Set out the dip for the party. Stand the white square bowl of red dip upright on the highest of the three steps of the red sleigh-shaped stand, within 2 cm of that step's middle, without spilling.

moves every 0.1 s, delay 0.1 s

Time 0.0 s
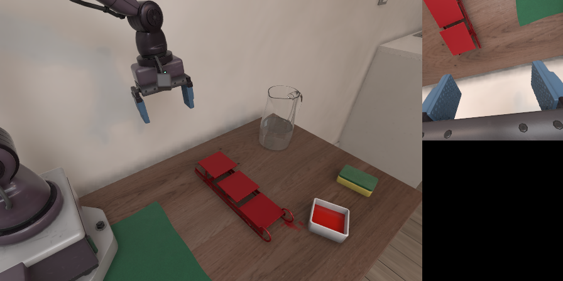C537 R476570366510599497413507452094e423484323

hold
R504502499500499500500
R511504497499498499500
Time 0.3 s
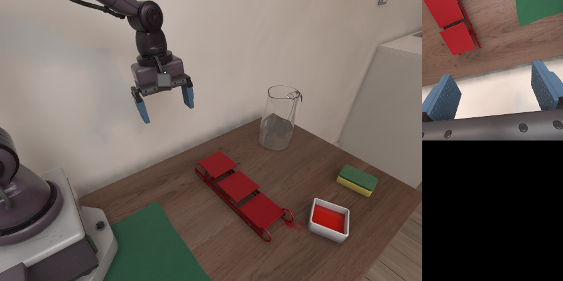C537 R476570366510599497413507452094e423484323

R522509494498497498500
R532513491497495498500
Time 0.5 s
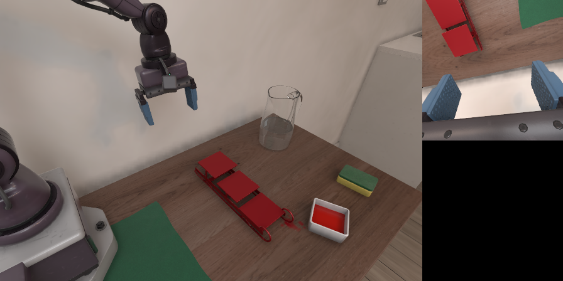C537 R479571366511599496414508450094e424485324

R540517488496494498500
R546519486496493497500
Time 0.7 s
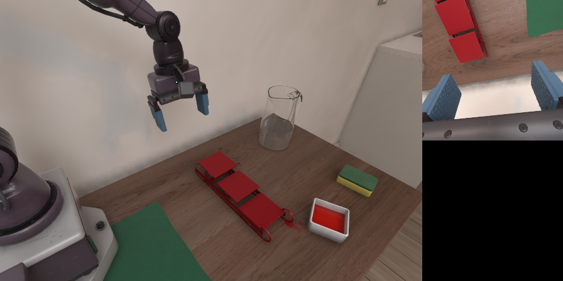C537 R487574363513599494416507447094e428486327

R549520486496492496500
R549520486495492496500
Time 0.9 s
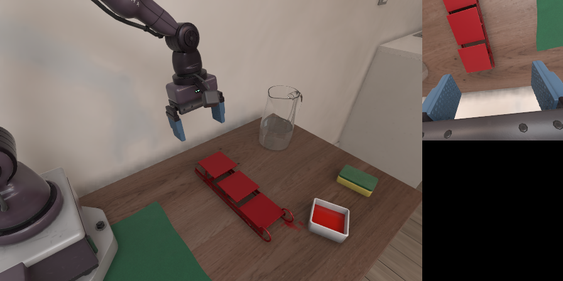C537 R497579360515599492419507442094e435488331

R549520486495492496500
R549521486496492496500
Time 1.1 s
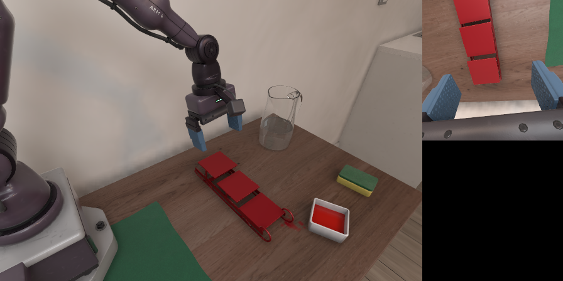C537 R507583358518598489423507437094e442491334

R549521486496492496500
R549521486495492496500
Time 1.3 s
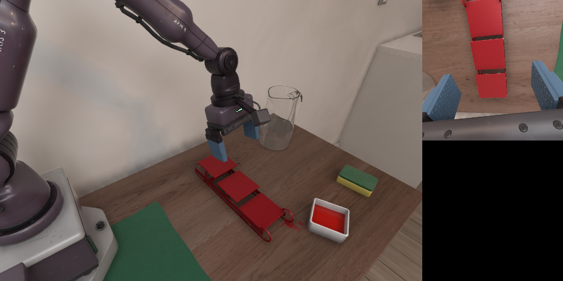C537 R518587354521597487427507432094e450495336

R549521486495493496500
R549522487496493496500
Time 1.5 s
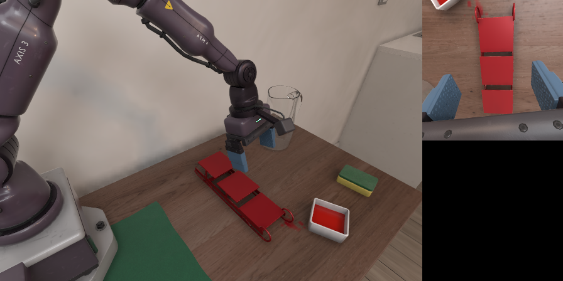C537 R528592351524596485431506428094e457500337

R549523487496492496500
R549523487496492496500
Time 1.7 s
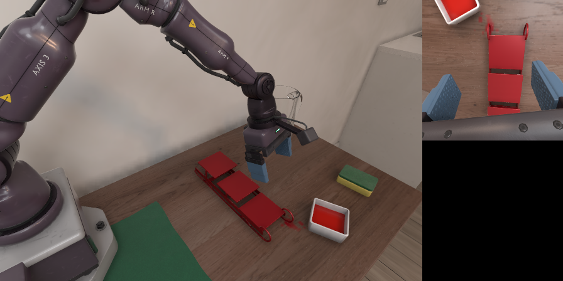C537 R539597348527595483435505424094e465506338

R548523487495492496500
R548524487495492496500
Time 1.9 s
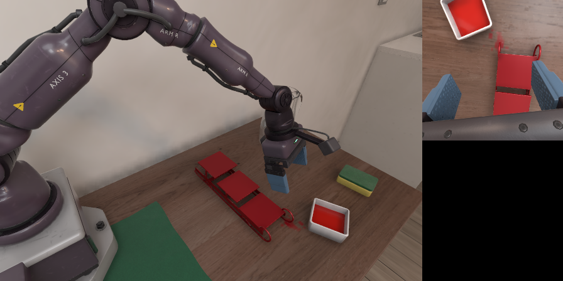C537 R549602346530594482440504420094e472513337

R546525488496492496500
R544525488496492496500
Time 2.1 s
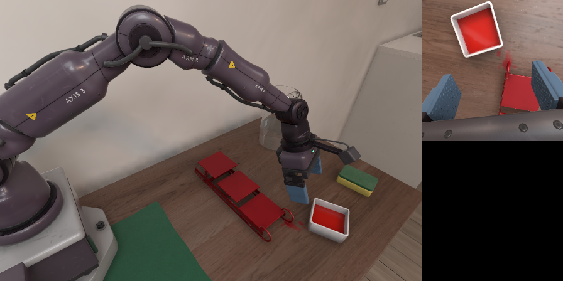C537 R559607343533592480444502417094e478522337

R538523490496493497500
R531520492497495497500
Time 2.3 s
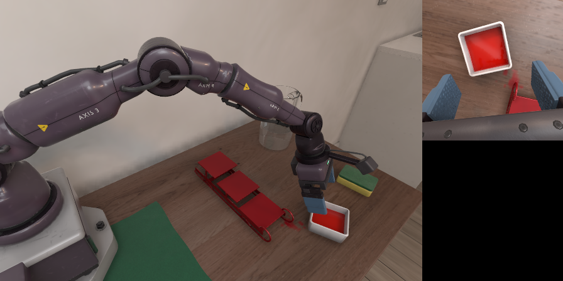C537 R568613340536591480449501414094e483532335

R523515495498496497500
R515511497499497498500
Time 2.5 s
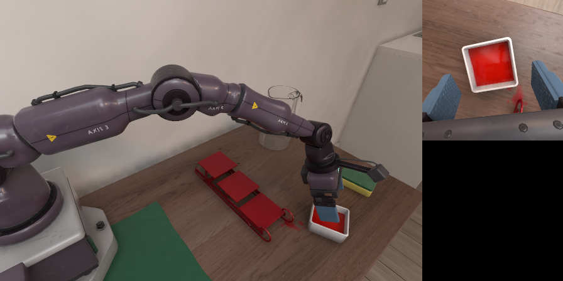C537 R574617338539590479452500412094e487542334

R508506499
hold
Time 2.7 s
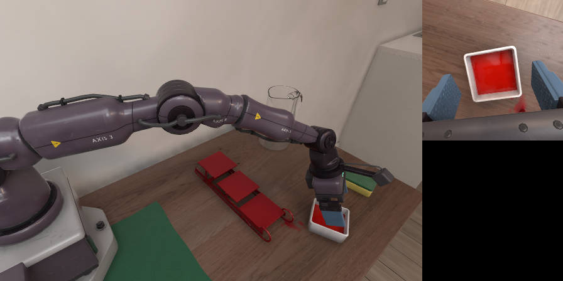C537 R576619338540589479454500411094e488548333

R501500501
hold
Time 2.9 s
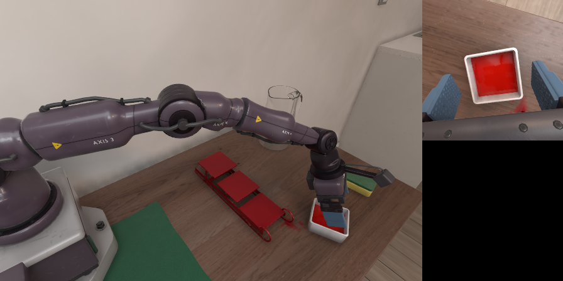C537 R577619338540589479454500411094e488549333

hold
R501502500
R502505500
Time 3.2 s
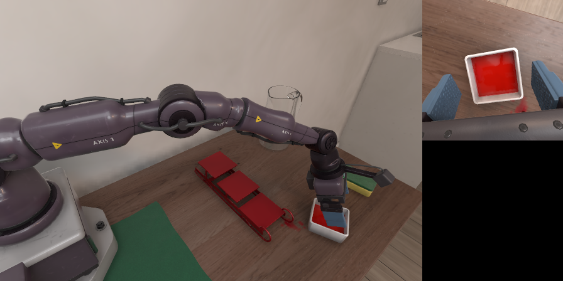C537 R577619338540589479454500411094e488549333

R502511500
R501518500
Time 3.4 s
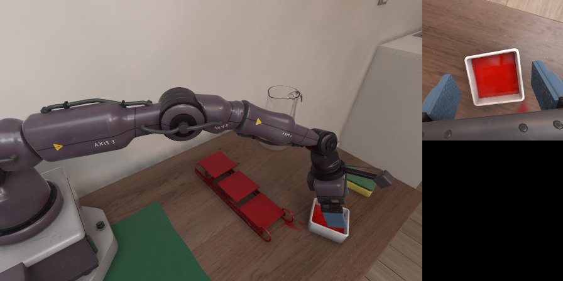C537 R577620338540589479454500411094e488551333

R501521500
R501521500
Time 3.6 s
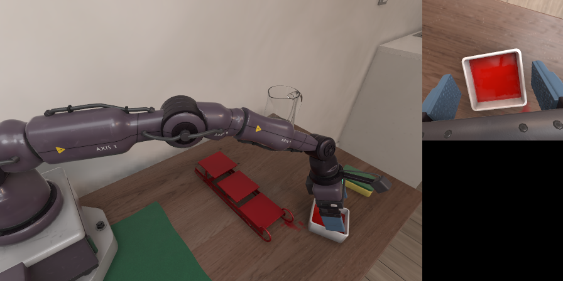C537 R577625338540589479454500411094e489554333

R500519500
R500516500
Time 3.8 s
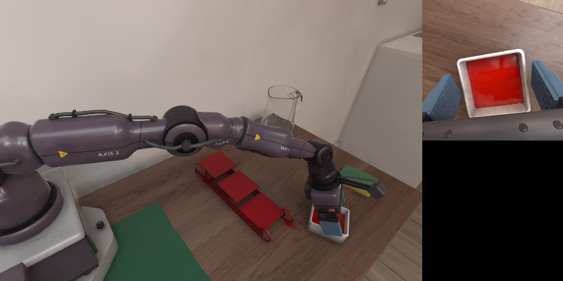C537 R577629338540589479454500411094e489559333

R500511500
R500508500
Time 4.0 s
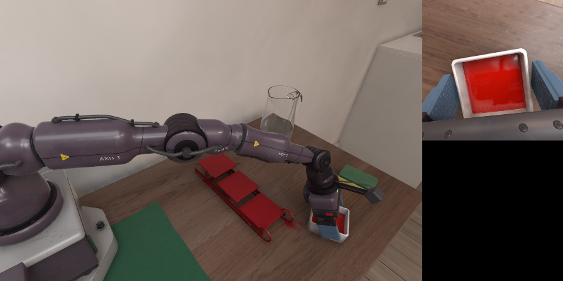C537 R577632338540589479454500411094e489563333

hold
R500502500
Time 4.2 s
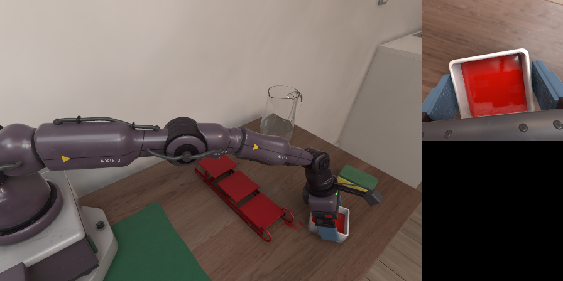C537 R577634338540589479454500411094e489565333

R500500500500500500482
hold
